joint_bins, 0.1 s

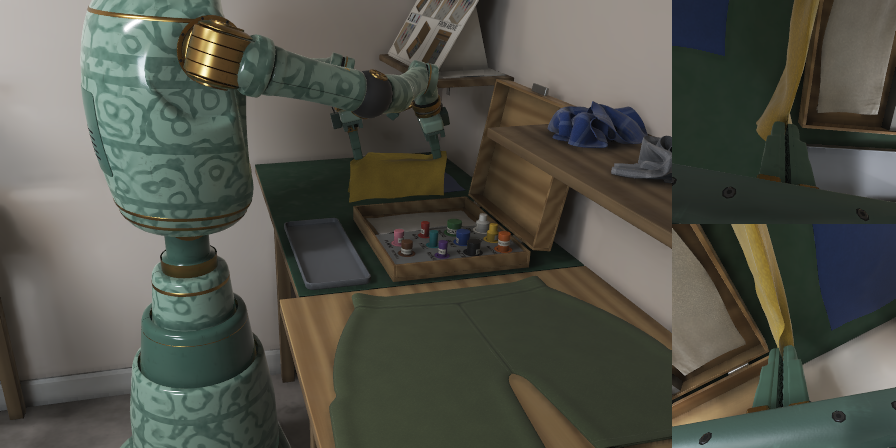R joints 75 0 -72 48 80 -82 -91, 637 6 158, 33 16 -93, 28 93 26, 2. L joints 68 29 -77 107 92 -105 91, 450 70 159, 18 -12 -98, -29 -96 7, 2. Torso joints 386. Base. Camera -202 -1395 630, 35 86 -38, 93 -38 -1

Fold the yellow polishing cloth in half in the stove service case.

128 127 130 123 129 132 116 0 129 123 127 125 126 127 136 1 128 128 128 128
